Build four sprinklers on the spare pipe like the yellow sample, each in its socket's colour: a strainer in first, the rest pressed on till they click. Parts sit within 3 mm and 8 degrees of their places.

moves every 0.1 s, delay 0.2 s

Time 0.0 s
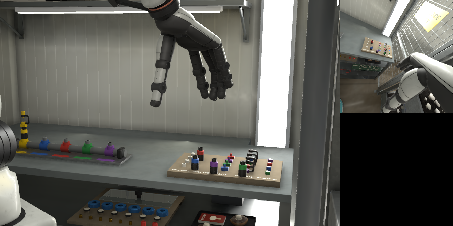C511 R510541491501600500572500570136t521485675i530648677m506649678r482650673l460647646e393485500

hold
B505499500
B517496500
R501500501 B533492500
B545489501
B550488501
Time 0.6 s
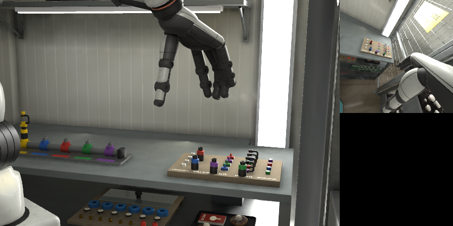C511 R516541495501600500572499570136t521484675i530648677m506649678r482650673l460647646e399485504

B546489501
B536491500
B520495500
hold
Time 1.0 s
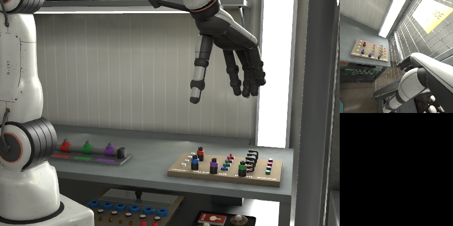C511 R534541506500600500571500570136t521484675i530648677m506649678r482650673l460647646e417485514

hold
hold
hold
hold
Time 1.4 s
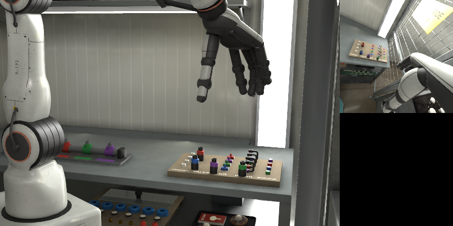C511 R535541506501600500572500570136t521484675i530649677m506649678r482650673l460647646e418485515

hold
hold
hold
Ri499500500m500493500r500499500
Ri496500500m500459494r500474501l501492504
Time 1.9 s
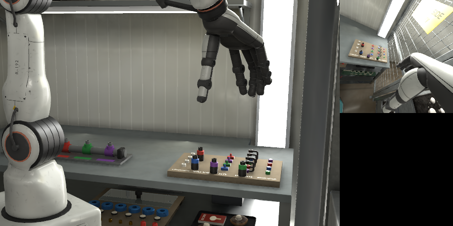C511 R535541506500600500571500570136t521484675i530649677m506649678r482650673l460647646e418485515

Ri494500500m501425465r501432485l504456509
Ri493500499m503431440r503415443l509417484
Rm504463440r503445429l509423442
Rm502489466r502481450l505463438
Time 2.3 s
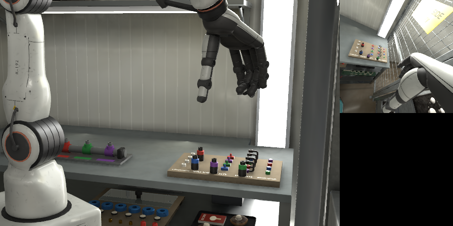C511 R535541506500600500572500570104t521484675i523647677m507572640r483575650l464592652e418485515

Rm500498488l500496461
Rm500499497r500500497l500501490
R500500501t500502500i500499500r500501493l501500494
R499503509t500507501i500494500
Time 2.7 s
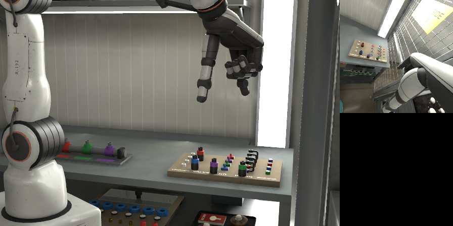C511 R535541506501600500572500570097t521484675i521643678m509562606r485556600l469555588e418485515

R498508520t500512501i500492500
R496513532t500515501i500492499
R495518541t500513500i500491499
R495523549t500512500i500489500
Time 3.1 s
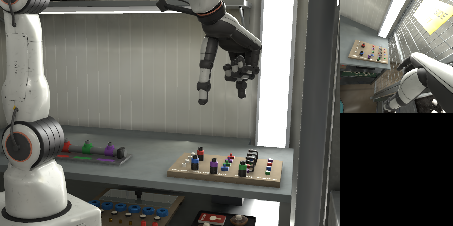C511 R534545515500600500572500570078t522498677i521633678m509562606r486557594l470555584e415485516

R495526554t500512500i500488500
R495528557t500512500i500488500
R495527556t500511500i500489495
R494528556t500509496i500488487
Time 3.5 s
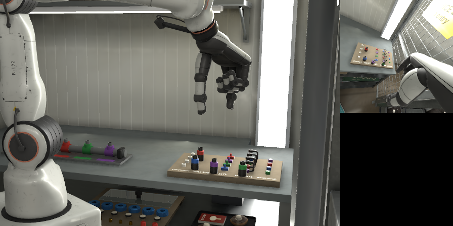C511 R532556537500600499572501570055t522513677i522618678m509562606r486557594l470555584e410486515

R494528556t500509490i502488480
R495528555t501509483i502490485
R495528556t501505488i502490493
R495528556t500504491i501490499
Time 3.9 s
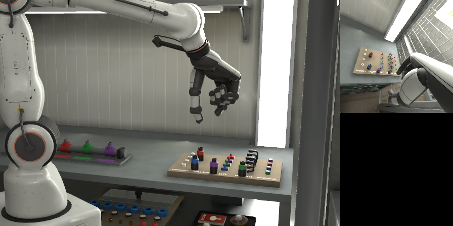C511 R530568562500600499572501570032t522527666i523600658m509562606r486557594l470555584e412485513

R494528556t501508494i501494500
R494528556t501511495i500497499
R495527555t502509498
R495527556t501506500i500499500
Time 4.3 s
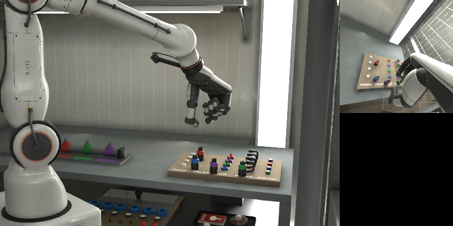C511 R528581587500600498571501570019t523537655i525592657m509561606r486557594l470555584e421485516

R495527557t500499498i501494498m500500499r500500499l500501499
R495527556t500498499i500499500m500501500r501500500l500501500
R495526555t500500499i500499500
R495524550t501510498i501493497m500500498r500500497l501500498
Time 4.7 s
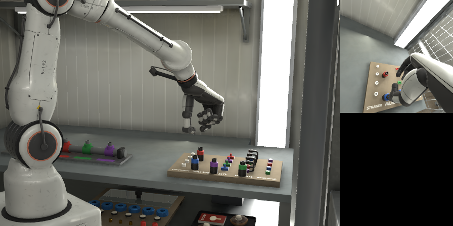C511 R526593611500600499571501570014t524540654i525588656m509561605r486557594l469556584e432487526

R496519544t500502501i500501500m500500501r499500500l501500501
R497513533t500500501m500500501
R498508522
R499503511
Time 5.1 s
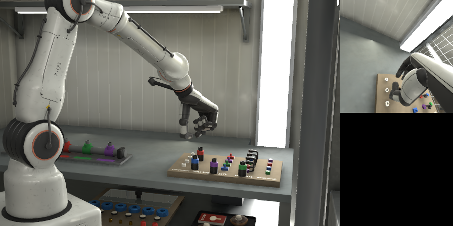C511 R524602631500600499571501570010t524544654i525589656m509562605r486557594l470556584e440491538

R500500503
hold
hold
hold
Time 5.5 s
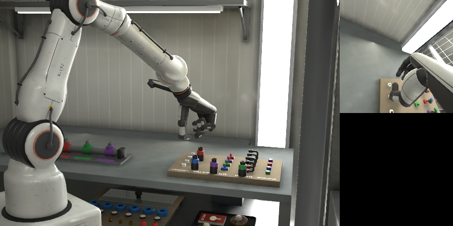C511 R524603634500600500571500570012t524543654i525590656m509562605r486557594l470556585e441492539

hold
R500499498
R499498498
R499498498
hold
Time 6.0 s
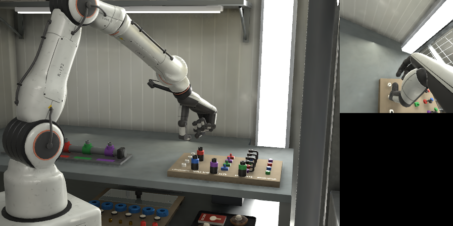C511 R524603634500600500571500570012t524543654i525590656m509562605r486557594l470556585e441492539

hold
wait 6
R500501499
R500503499
R500505499
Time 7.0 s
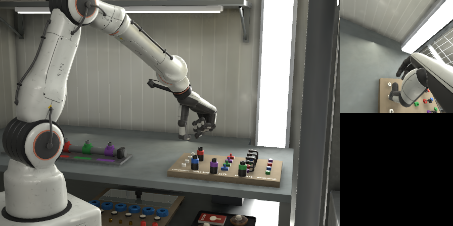C511 R524603633500600500571500570012t524543654i525591656m509562605r486557594l470556585e441492539

R500504499
R500504499
R499504499500500500500
R499505499
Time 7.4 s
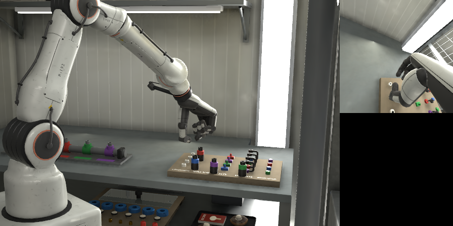C511 R524606633500600500571500570012t524543654i525591656m509562605r486557594l470556585e442492540

R500505499
R500505499
R500505499
R499504499
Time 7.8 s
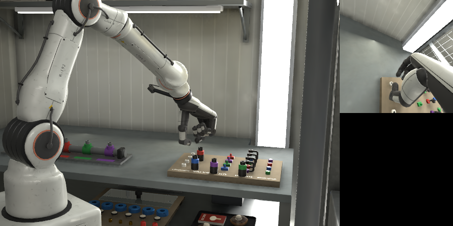C511 R524608634500600500571500570012t524543654i525591656m509562605r486557594l470556585e443493541

R499504499
R500504499
R500505499
R500504499
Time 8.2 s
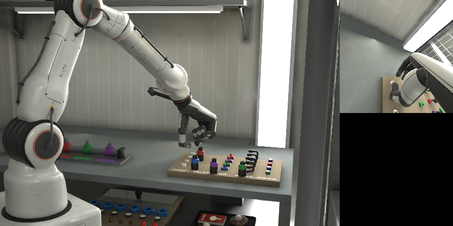C511 R524611634500600500571500570012t524543654i525591656m509562605r486557594l470556585e444493542

R499504499
R499504499
R500504499
R500504499
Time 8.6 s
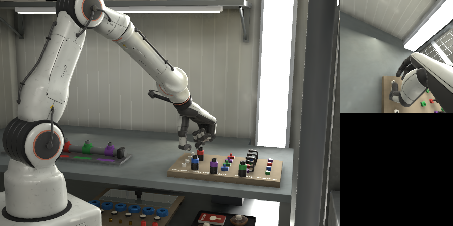C511 R524613634500600500571500570012t524543654i525591656m509562605r486557594l470556585e444494543

R500504499
R499504499
R500503499
R500503499
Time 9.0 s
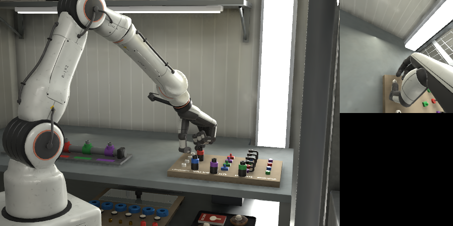C511 R524615634500600500571500570012t524543654i525591656m509562605r486557594l470556585e445494544

R500502499
R499502499
R499502499
R499503499
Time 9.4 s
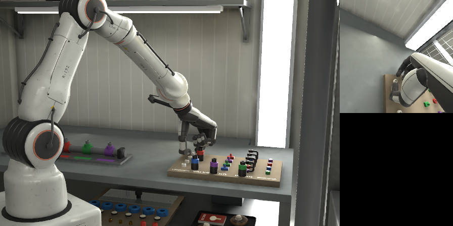C511 R524617634500600500571500570012t524543654i525591656m509562605r486557594l470556585e446495544

R500502499
R500502499
R500503498
R500499499i499501501
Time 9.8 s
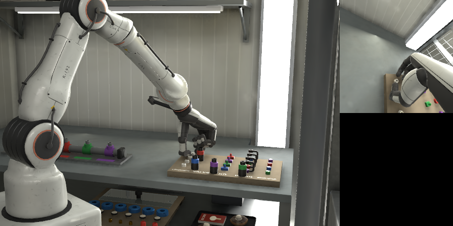C511 R524618634500600500571500570011t524543654i525590656m509562605r486557594l470556585e446495545

Ri499501502
R499499499
hold
hold
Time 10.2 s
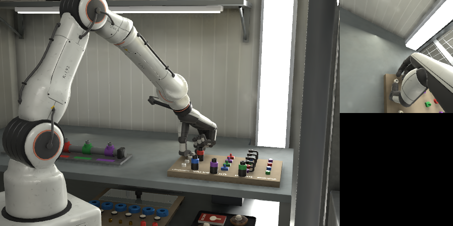C511 R524618634500600500571500570012t524543654i525590657m509562605r486557594l470556585e446495544

hold
R498498497t500501501i500499501
R498495497t500505500i501495500
Rt500505500
Rt500504500i501494499
Rt500502500i500495500
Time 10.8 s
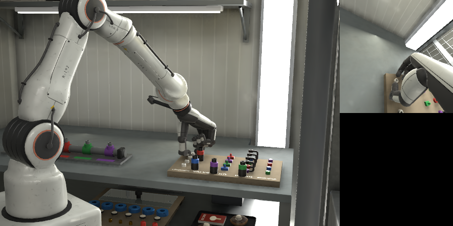C511 R524617633500600500571500570007t524546655i525588657m509562605r486557594l470556585e445494544

Rt500502500i500495500
Rt500503500i500495500
Rt500503500i501495500
Rt500504500i501495500
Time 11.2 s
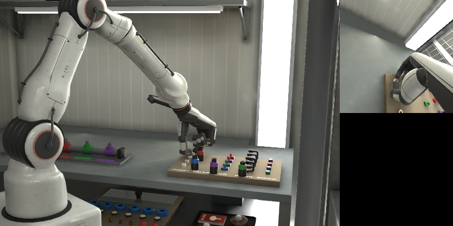C511 R524617633500600500571500570001t524549655i526582657m509562605r486557594l470556585e445494544

Rt500499499i500499499
Rt500503498i500496497m500500499r500500499l500500499
Rt501506497i501493496m500500495r500500496l500500496
Rt501509496i502491495l501500496
